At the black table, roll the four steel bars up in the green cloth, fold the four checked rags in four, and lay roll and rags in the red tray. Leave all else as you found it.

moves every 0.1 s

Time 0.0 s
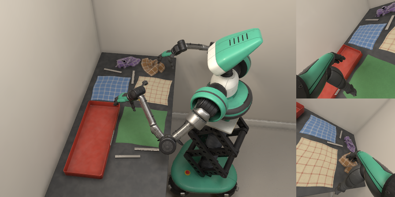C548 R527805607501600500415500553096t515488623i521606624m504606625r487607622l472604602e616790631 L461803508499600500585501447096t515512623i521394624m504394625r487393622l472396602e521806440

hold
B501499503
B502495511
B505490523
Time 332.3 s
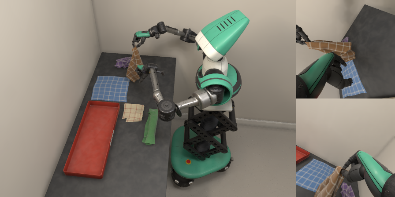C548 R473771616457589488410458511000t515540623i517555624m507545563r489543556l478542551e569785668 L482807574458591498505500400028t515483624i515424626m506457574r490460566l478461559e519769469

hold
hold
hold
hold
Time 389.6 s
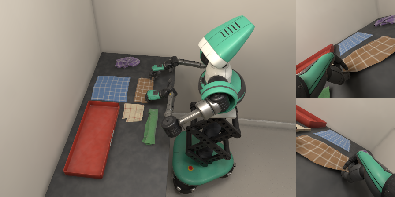C548 R504845613469594486405470512002t515535624i516559625m507544571r490540564l479539558e624825625 L496844558473594521595530488002t515465624i516441626m506456572r490459562l479461557e527793461

R502500500500500495500t500497500i499503500m500500502r500501503l500500502 L501500499500500495500t500505500i499496500m500500502r500501503l500500503
R502500500500500495500t500494500i499506500l500500501 L502499499500500495500t500506500i499495500m500500502r500500502e498495500
R502500500499500494500t500497500i499503500m500500502r500500501 L502499500499500494500t500501500i500498500r500500502
R502500500499500492500t500495500i500505500m500500502 L503500500499500492500t500504500i500495500r500500502
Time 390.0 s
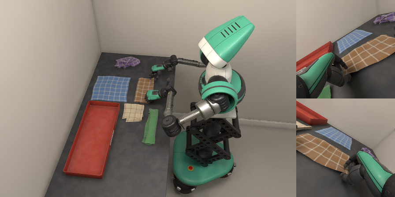C548 R504845613474596486404476512010t515529624i515564625m507544573r490540566l479539559e622825627 L497844558479596520596524488010t515471624i515436625m506456574r490460565l478461559e526792460

R503500500499500491500t500497500i500503500 L503500500499500491500t500502500i500497500
R503500499499500490500t500496500i500505500 L503500499499500490500t500505500i500495500
R504500499499500490500i500503500 L504500499499500490500t500502500i499497500
R505499499499500490500t501496500i500503500 L505500499498500491500t500504500i499496500
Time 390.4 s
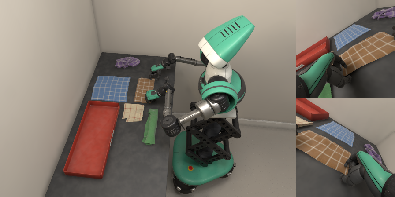C548 R506846613489598484401491513017t515525624i515569625m507544574r490540566l479539559e617824630 L499844558494598519599509487016t515475624i515431625m506456574r490460566l478461560e526791460

R508499499498500491500i500503500 L507500499499500492500
R509500499499500492500t500497500 L509499499499500493500t500503500i500497500
R510499499499499494500t500497500i500503500 L511499498499500493500t500502500
R509495499499499495500 L509495499499500495500t500502500i500498500
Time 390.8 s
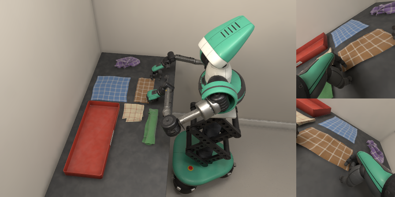C548 R510845613499598483401501512022t515521624i515573625m507544574r490540566l479539559e615823632 L503844557503598517599499487021t515478624i515428625m506456574r490460566l478461560e526791460

R508490499499500496500t500497500i500503500 L507490499499500496500t500503500i500498500e497493500
R504483500 L504483500i500498500e496490500
R502479500 L501479500500500499500t500502500i500498500e496490499
R500481500 L500481500i500498500e498492499
